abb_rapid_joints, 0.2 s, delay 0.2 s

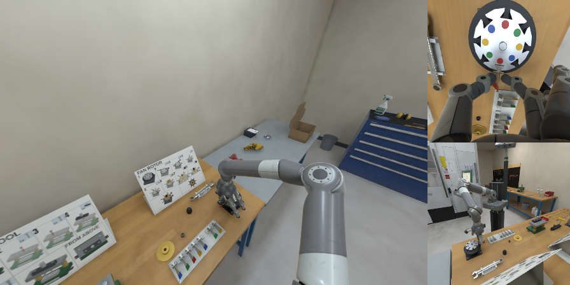R joints 22 64 65 99 135 -75 25, 589 220 93, 1 1 -100, -48 -88 -1, 9, tips 0 -17 176, 30 114 166, 0 15 178, -30 114 166. Torso joints 848. Base. Camera 28 175 878, 82 17 -54, 20 -98 0
MoveAbsJ [21.5,64.3,65.4,98.6,135.1,-74.8,25.4], vmax, fine, tool0;
g_MoveTo 8.6;
Set_thumb [0.0,-17.0,175.8];
Set_index [30.3,113.6,166.0];
Set_middle [0.0,14.9,178.0];
Set_ring [-30.3,113.8,165.8];
Set_torso [848.2];
Set_base [0.0,0.0,0.0];

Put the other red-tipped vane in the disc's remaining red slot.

MoveAbsJ [22.9,61.0,70.7,102.7,138.2,-78.8,23.0], vmax, fine, tool0;
g_MoveTo 10.2;
Set_thumb [0.0,-18.0,175.8];
Set_index [30.3,125.0,156.9];
Set_middle [0.0,15.3,178.0];
Set_ring [-30.3,123.6,158.1];
